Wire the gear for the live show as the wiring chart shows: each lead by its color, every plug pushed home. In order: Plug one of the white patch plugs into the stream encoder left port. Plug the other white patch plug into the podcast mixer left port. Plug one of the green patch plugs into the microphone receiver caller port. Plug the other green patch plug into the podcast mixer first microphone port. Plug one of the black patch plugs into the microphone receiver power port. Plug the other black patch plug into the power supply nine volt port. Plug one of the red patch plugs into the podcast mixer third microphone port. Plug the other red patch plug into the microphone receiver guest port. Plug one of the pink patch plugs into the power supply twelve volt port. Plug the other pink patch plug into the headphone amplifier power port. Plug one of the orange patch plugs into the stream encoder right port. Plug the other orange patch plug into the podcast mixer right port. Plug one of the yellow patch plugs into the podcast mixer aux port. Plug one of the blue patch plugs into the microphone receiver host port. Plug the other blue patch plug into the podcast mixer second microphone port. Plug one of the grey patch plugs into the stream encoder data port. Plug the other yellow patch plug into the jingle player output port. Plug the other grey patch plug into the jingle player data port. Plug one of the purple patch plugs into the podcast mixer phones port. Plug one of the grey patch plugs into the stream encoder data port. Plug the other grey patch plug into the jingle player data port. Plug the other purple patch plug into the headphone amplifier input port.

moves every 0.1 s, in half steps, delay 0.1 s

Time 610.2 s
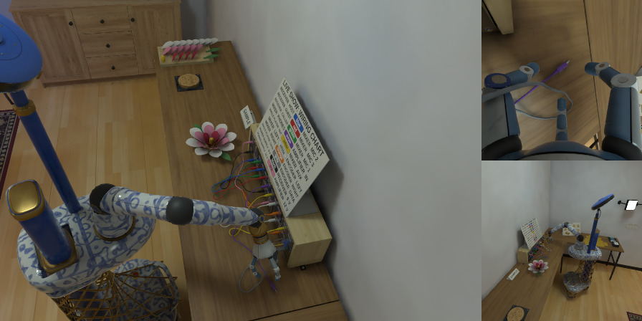C548 R551840406530582452447472420080t500452647i542524647m458524646e468744412

hold
hold
R508500499504502494500
R516500497508502488500
R524502496511504480500t500499499
R526504495512504478500
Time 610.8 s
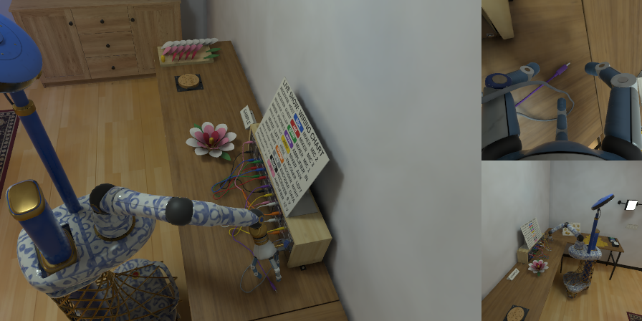C548 R553840406534582454445478420080t500453647i542524647m458524646e467744411

R519516494510502483500
R511526495507500491500
R506522500
hold
hold
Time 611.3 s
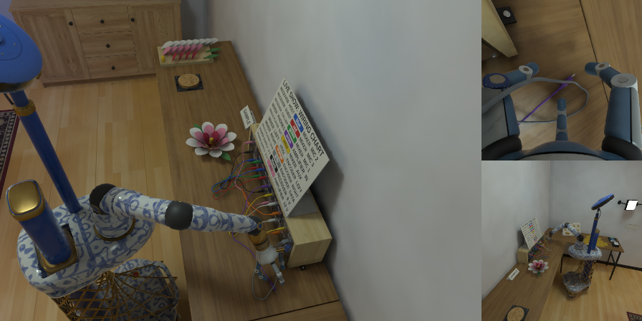C548 R557844405542581459442489419081t500452646i542524647m458524646e467747409

hold
R499502498
R500508500
R500512500t500501501
R500512500
R498512501
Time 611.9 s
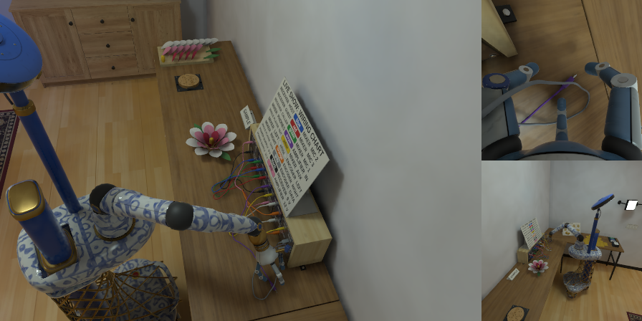C548 R557846405542581459442489419080t500452647i542524647m458524646e468748409

R498512501
R500510500
R502510499
R500498500
Rm497499501
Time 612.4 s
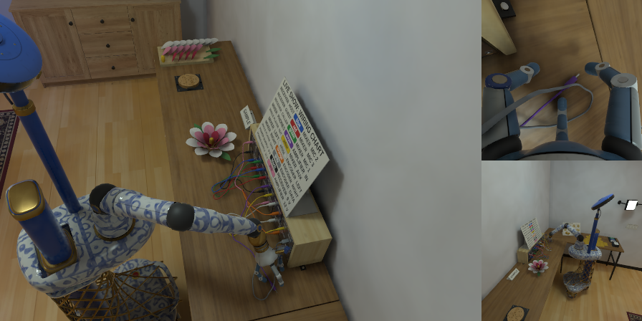C548 R557848405542581459442489419078t500453647i542524647m461525646e468749409

hold
hold
hold
hold
R488500492499502498500
R476500484
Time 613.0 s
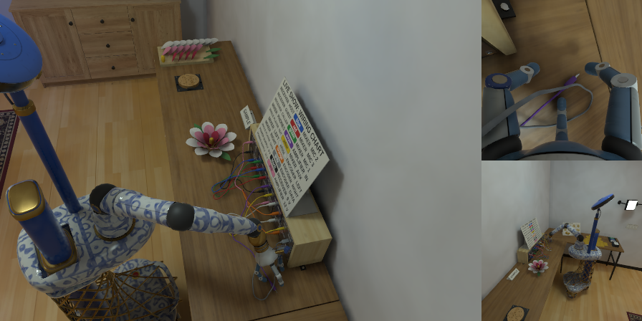C548 R556848404542581459441489420079t500453647i542524647m459523646e468748409

R467500479m499501500
R465500480
R468500481
R472500486
R483500490m498501501
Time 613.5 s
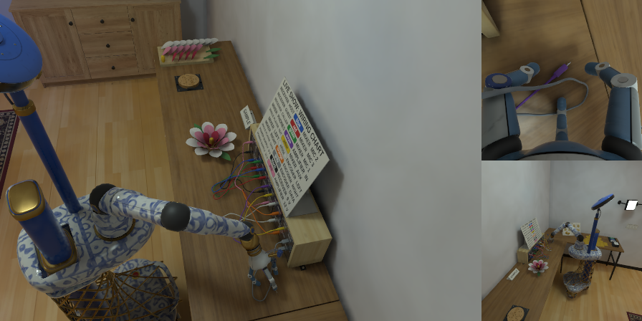C548 R549848400543580458441490420079t500453647i542524647m459524646e464743405

Rm499501500
hold
hold
R507496501496500506500t500506497i495497499m505497498
R513490501494500511500t500510492i490494492m510494491
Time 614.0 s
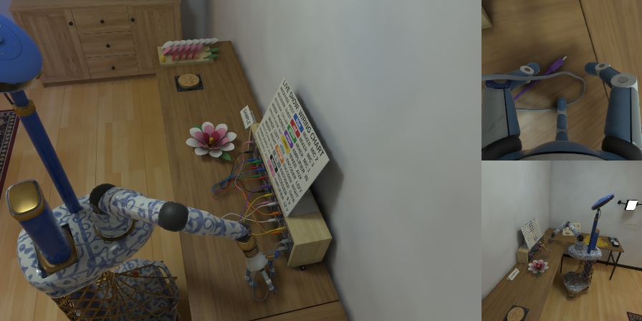C548 R547847399541581458441488420077t500454647i541524646m460524646e464743405

R519488503495500513500t500512488i490494490m510494490
R516490502494500511500t500512489i490494488m511494489
R516494502494500511500t500510493i490494492m509494493
R514500503494502511500i490494496m509494496
R512504504495502509500i492496499m505497499
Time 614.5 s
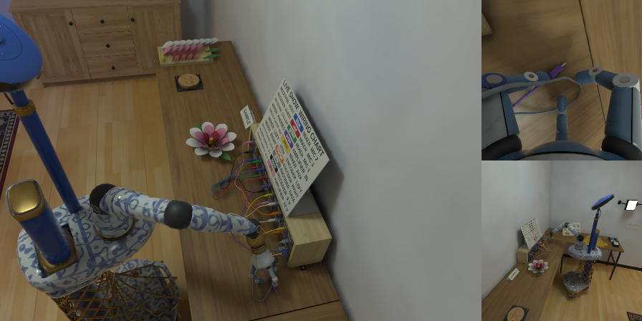C548 R551846400532583453443477421039t500472633i524514633m476513633e468747410

R512504502494500507500t500502500m504498500
R509508501496500506500t500505500m503499500
R506510500498500505500t500495501i498499499m502499499
R504512500t500502498i491494497m509495497
R503512501499500503500t500501499i499499500m501499500
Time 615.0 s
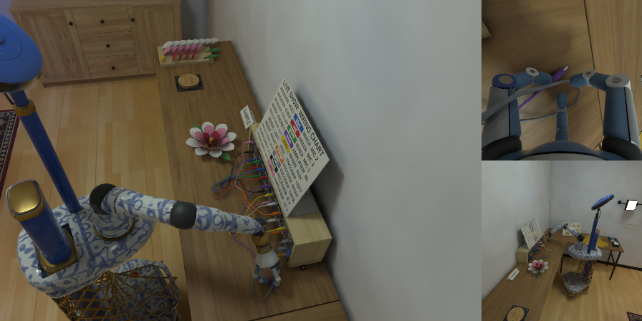C548 R553848400527583451444472422029t500472633i517510632m482510632e470752412

R500514500498500501500t500508498i496498498m504497498
R500514500t500503501i504503502m496502502
R498514501t500502501
R500512500
R500508500i502501500
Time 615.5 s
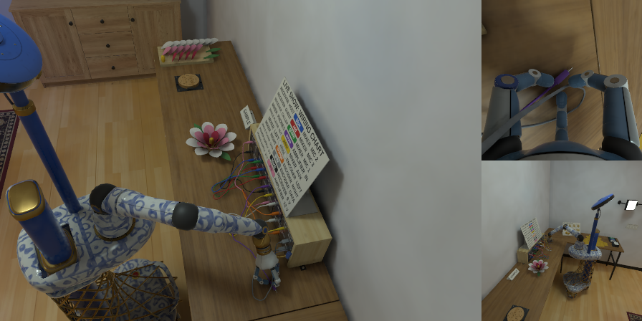C548 R553852400527583450444471422027t500478633i518511633m481511633e471754413

Ri501500500
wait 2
R500502500
R500506500
R500508500
R500508500
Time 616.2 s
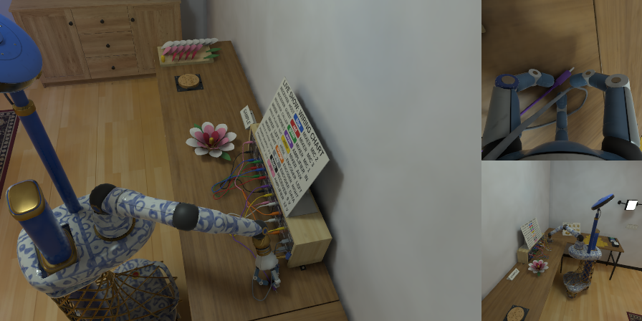C548 R553853400527583450444472422028t500478633i519511633m481511633e472755413

R500508500
R500510500
R500510500
R500500500
hold
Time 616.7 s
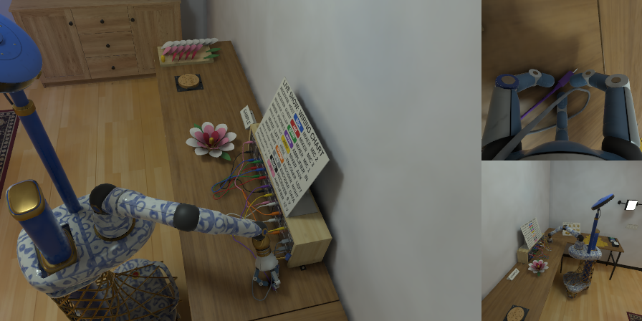C548 R554855400527583451444472422027t500479632i519511633m481511633e472756413

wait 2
Rt500499500
hold
Rt500501500i499499500m501499500
R500502500t500505500i496498500m504497500
R500504500
R499506498t500504500i495498500m505497500
R499508498t500504500i496497500m504497500
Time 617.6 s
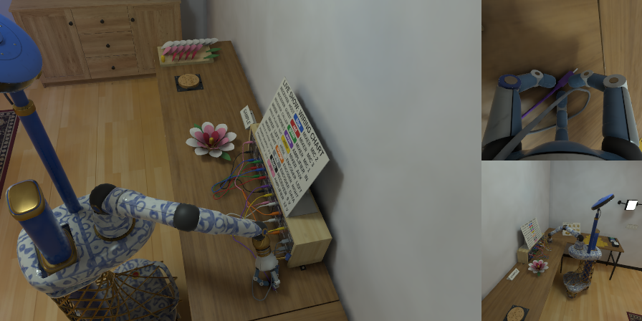C548 R554855400527583451444472422020t500482632i516509633m485509633e472756413

R499508498i496497500m504497500
R499508498t500504500i496497500m504497500
R499508498t500504500i495498500m504497500
R499508498t500504500i499500500m504497500
R500510500t500504500m504497500
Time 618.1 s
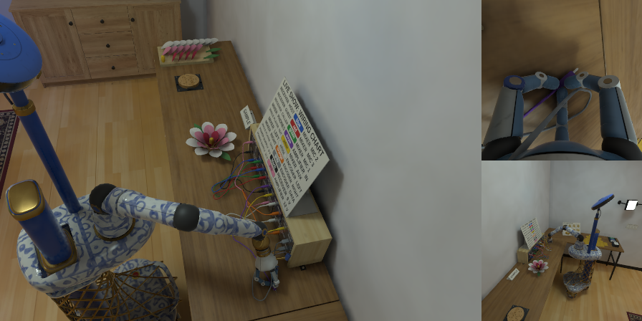C548 R553855400527583451444472422008t500488632i512506633m491506633e472756414

Rt500500499i499500499m501499499
Rt500503498i493497497m505496496
R501508497
R501504497
R501502497
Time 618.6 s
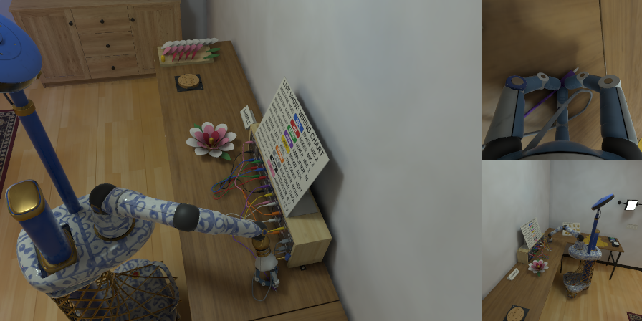C548 R553855400527583450444472422006t500489632i511506631m492506633e472756414

R500494500
R500486500
R500476500
R500468500t500505497i497498498m506495495
R500460500i497498498m507495495
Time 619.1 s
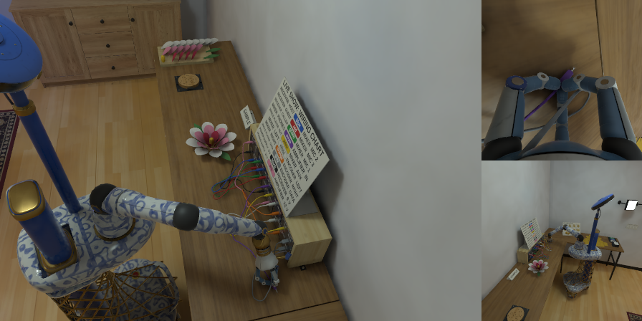C548 R553852400527583450444472422002t500489633i507504630m492506633e471753413

R500454500t500506496i496498498m508494494
R500444500
R500438500t500507496i495497497m509493493
R500438500t500507495m510493492
R500442500
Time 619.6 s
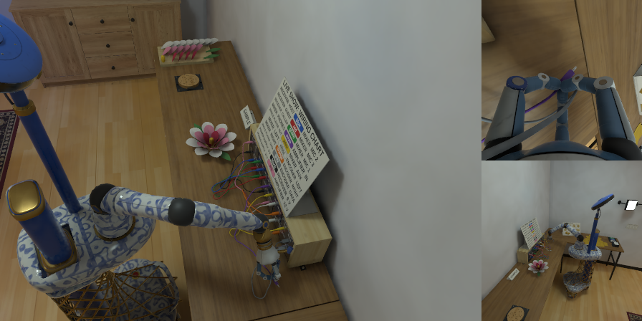C548 R554838400527583451444472422001t500490633i506503630m492506633e468744413

R500454500t500508495i494497496
R500470500m511492491
R500484500t500509494i493496495m512491490
Rt500510493i491495493m514490488
hold
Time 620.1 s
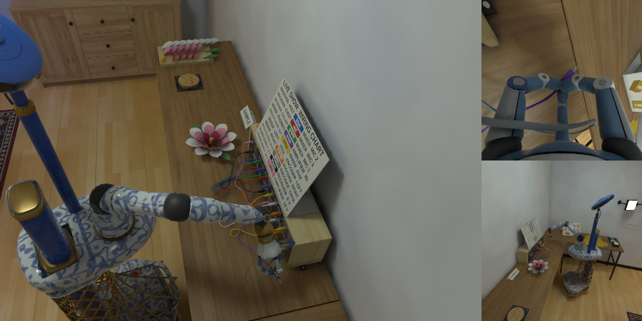C548 R553829400527583450444472422001t500490633i505503630m492506633e466740413

hold
hold
Rt500511492m515490487
hold
hold
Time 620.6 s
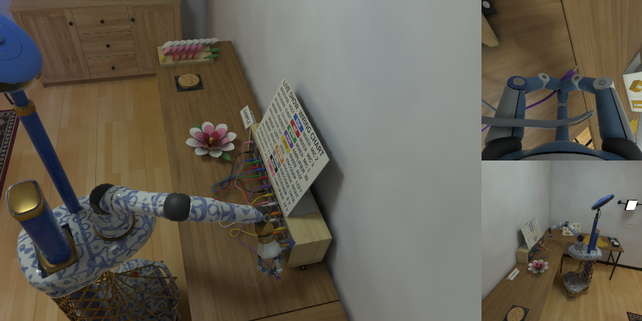C548 R553829400527583450444472422001t500490633i505503630m493506634e466740413

R481498495503498501500
R458498492505494502500
R434496487509490505500
R416496485509488507500e442448450
R406496483512486508500e433446450
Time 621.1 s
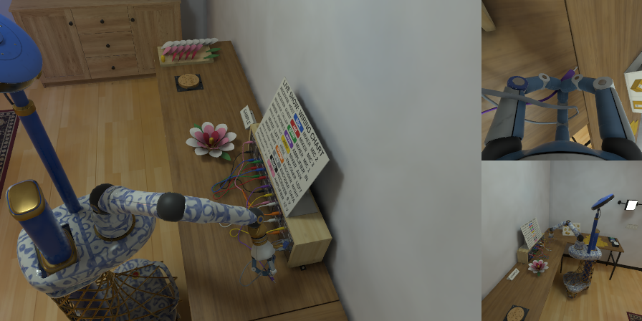C548 R541829398528585456450474417001t500491633i505503630m493506634e458731405

R402496483512484508500e428446459
R400496488513484510500e428448467
R399494497514482512500e427450472
R400492510514480513500e429454476
R399490518513478514500e429458482
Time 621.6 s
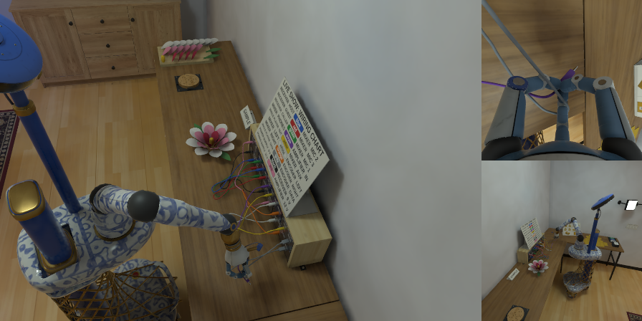C548 R519828397528591469464480409000t500490633i506502630m494505634e439717398

R405486533515476515500
R414482547513476516500
R429478563513474514500
R443474576510474513500
R458470587507474512500
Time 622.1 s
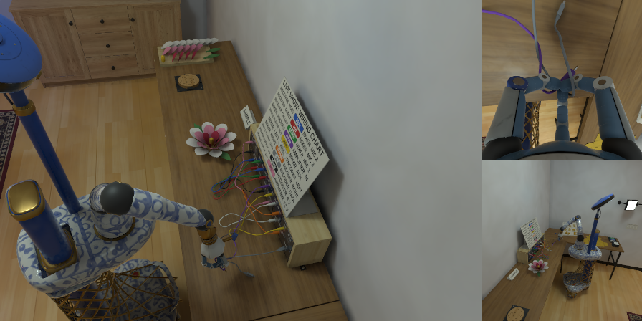C548 R496824409522596484487487402000t500490633i506502630m494506634e425708399

R471468592506474510500
R483466594505476507500i490495493e495490515
R492464594503476503500
R497464597501476502500
R501466600500478500500
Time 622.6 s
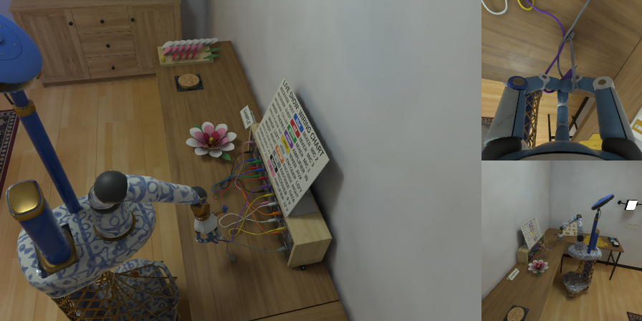C548 R490814436520598491512489401000t500490633i505502630m494506634e424703405

R505468600501480497500t500510493i492496494m512491488
R507468599500480494500t500509494i493497496m511491490
R511468598499480492500i494497496m510492490
R515468598498482490500i493496496m511491490
R516472595500482489500t500510493i492496494m512490488
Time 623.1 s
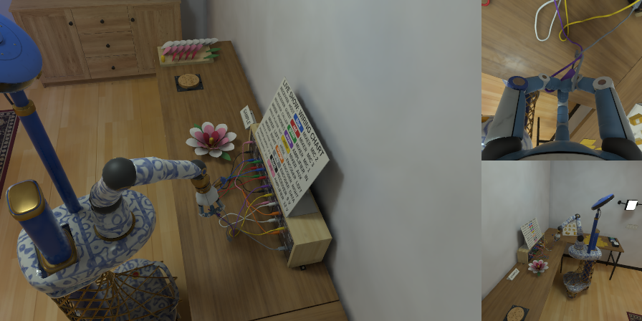C548 R493806461526596493528486405000t500491633i505503630m494506634e429701416

R517472597499482487500t500511492i490495493m514490487
R517472593501484487500m514489486
R517474586501484487500t500511492
R511478567500488489500t500511492
R505484548501492491500i490494492
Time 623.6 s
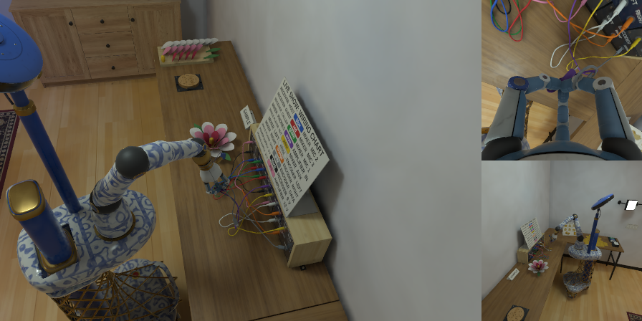C548 R498800484536593497539482410000t500491633i505503630m494507634e436701427

R502492525500496496500m515489486
R503498507
hold
Rt500509494i493497496m511491490
hold
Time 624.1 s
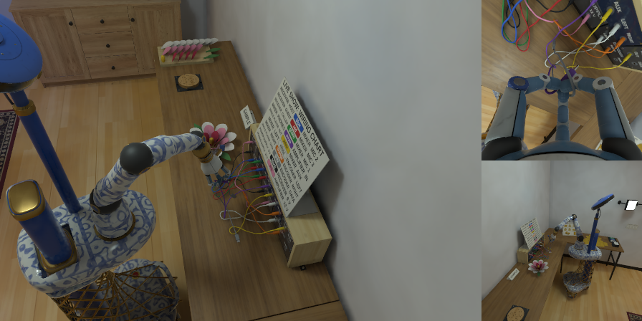C548 R498798487538592498541481411000t500491633i505502630m494507634e436701428

hold
hold
hold
hold
hold
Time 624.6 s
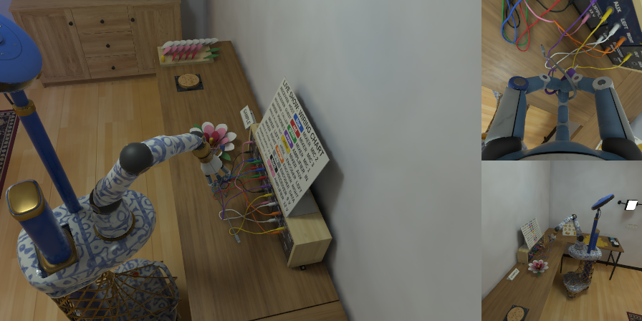C548 R498799487538592498540481411000t500491634i505502630m494507635e436701428

hold
hold
hold
hold
hold
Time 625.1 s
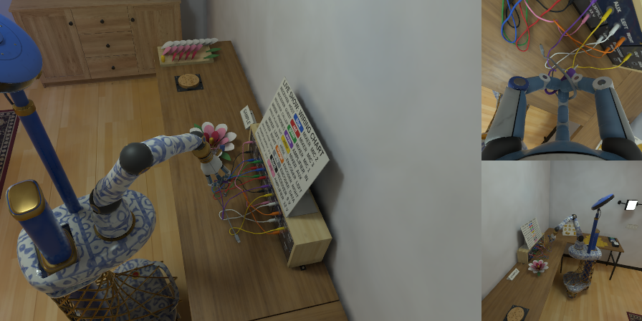C548 R498799487538592498540481411000t500491634i505502630m494507635e436701428

hold
hold
hold
hold
hold
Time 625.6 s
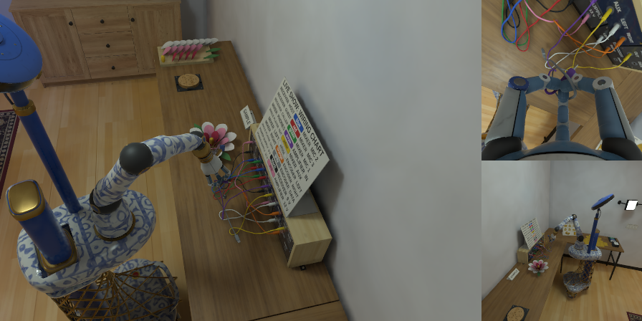C548 R498799487538592498540481411000t500491634i505502630m494507635e436701428

hold
hold
hold
hold
hold
